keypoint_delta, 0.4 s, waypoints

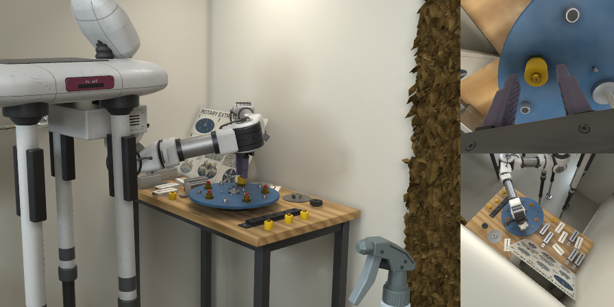R 47 505 2153, -1 100 0, 37 0 -93, 42. Base. Camera 595, 0 20 98, 100 -1 0

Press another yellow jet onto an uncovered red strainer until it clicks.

R428473490500501498500500499 B500500500
